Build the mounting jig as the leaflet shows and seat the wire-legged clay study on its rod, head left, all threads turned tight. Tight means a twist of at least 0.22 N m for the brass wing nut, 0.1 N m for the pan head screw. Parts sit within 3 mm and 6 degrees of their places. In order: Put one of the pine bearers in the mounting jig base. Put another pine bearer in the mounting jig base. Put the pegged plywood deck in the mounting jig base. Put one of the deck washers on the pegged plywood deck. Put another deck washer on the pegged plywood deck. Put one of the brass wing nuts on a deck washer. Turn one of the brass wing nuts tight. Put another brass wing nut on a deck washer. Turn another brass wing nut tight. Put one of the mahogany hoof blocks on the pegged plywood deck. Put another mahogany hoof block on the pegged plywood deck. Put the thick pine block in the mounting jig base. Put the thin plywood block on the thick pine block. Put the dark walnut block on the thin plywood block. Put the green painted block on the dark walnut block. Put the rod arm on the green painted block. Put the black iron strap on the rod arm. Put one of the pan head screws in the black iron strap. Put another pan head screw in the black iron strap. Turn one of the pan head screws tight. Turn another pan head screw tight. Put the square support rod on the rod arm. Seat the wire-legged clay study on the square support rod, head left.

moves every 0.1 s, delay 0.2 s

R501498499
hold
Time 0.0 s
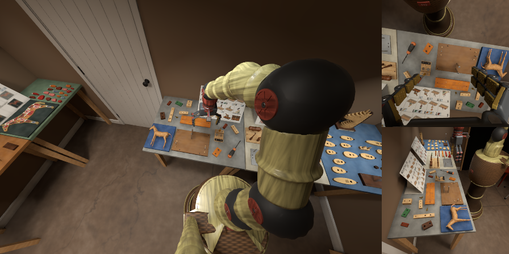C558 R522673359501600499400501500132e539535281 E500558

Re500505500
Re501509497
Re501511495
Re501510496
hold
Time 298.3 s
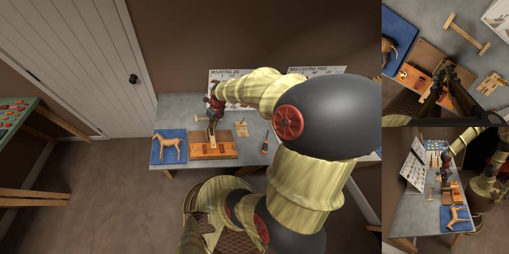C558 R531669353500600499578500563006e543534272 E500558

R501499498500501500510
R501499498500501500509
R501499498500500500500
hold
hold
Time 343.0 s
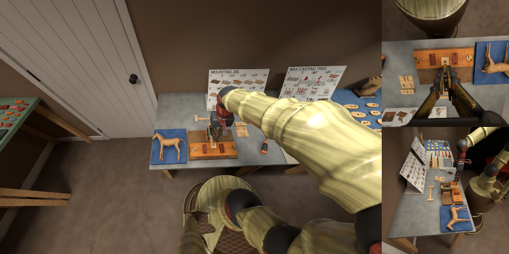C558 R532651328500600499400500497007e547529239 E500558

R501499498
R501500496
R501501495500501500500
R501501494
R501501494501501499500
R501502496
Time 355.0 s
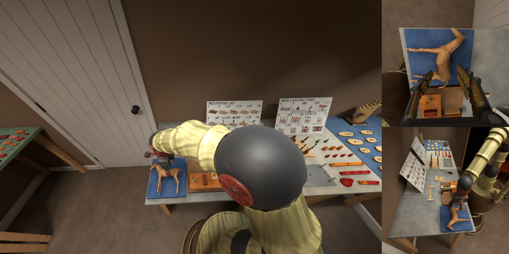C547 R467677334503600506491494599070e522541269 E499547

R499498505 B493501496
R499498505500499500500 B492501496
R499498506 B491501496
R499499507501499500500 B490501495
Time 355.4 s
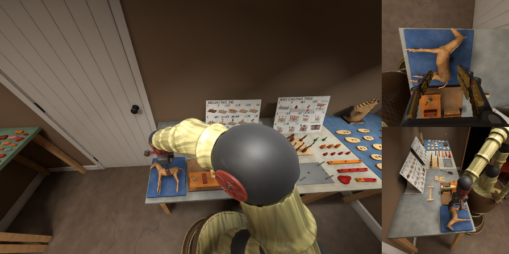C547 R467677336503600506490494599070e521542271 E499547

R499498507501499500500 B489501494
R498498507500499500500 B488501494
R498498508500499500500 B487501494
R498499509500498500500 B486502494
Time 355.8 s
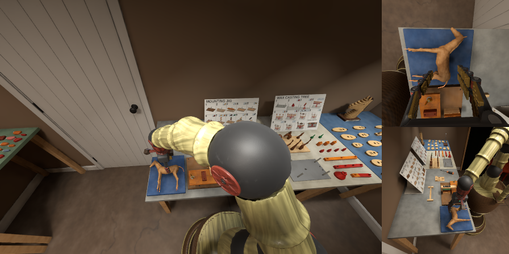C547 R465677340503600506489494599070e520542273 E499547

R497498510 B486502493
R496498510 B485502492
R497498510500499501500 B484502492
R497498510501498501500 B484502492
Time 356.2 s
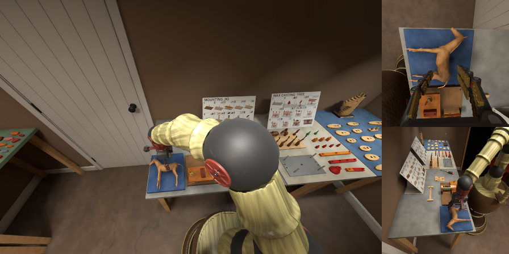C547 R464677343503600506487494599070e518544276 E499547

R497498511501498500500 B484502492
R496499512500498500500 B483502492
R496498512500498500500 B483502492
R496498511 B483502491
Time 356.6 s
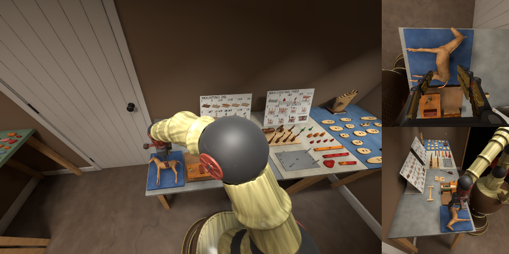C547 R462677348502600506485494599070e516545279 E499547

R496498511501498500500 B482502491
R496498512 B482502491
R496498511500498500500 B482502491
R495498512500498501500 B482502491
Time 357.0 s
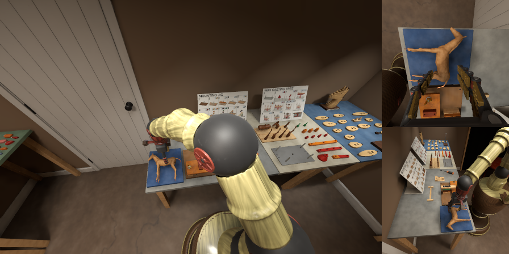C547 R460677354502600507482494598070e514547283 E499547

R495499512 B482502491
R495498512501498500500 B482502491
R496497511501498500500 B482502491
R496498511 B482502492
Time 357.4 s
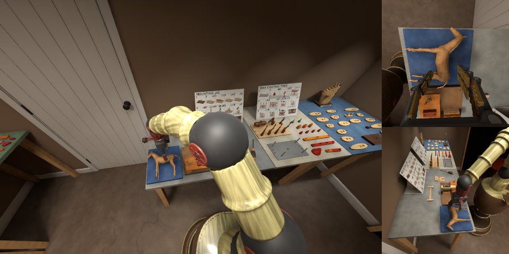C547 R458677359502600506479494598070e512549286 E499547

R496498511500499500500 B483502492
R495499511500498500500 B484502492
R495499510 B484502492
R495498510501498501500 B484502492
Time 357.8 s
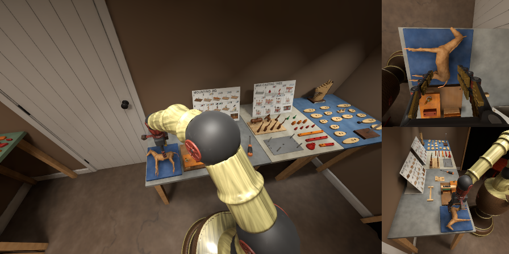C547 R455677364502600506477494597070e510551290 E499547

R496497508 B485502492
R496497509500499500500 B485502493
R496498509500499500500 B486502493
R496499508500498500500 B487501493
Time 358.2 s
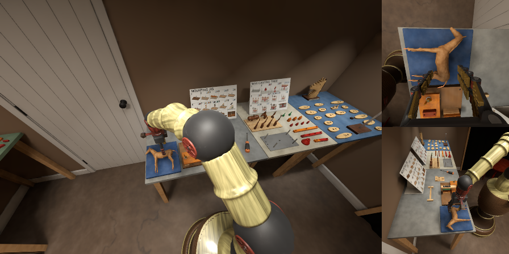C547 R453676369502600506475494597070e509553293 E499547

R497498507 B488501494
R498498507 B488501495
R498498506501499500500 B489502495
R497498505 B491501495
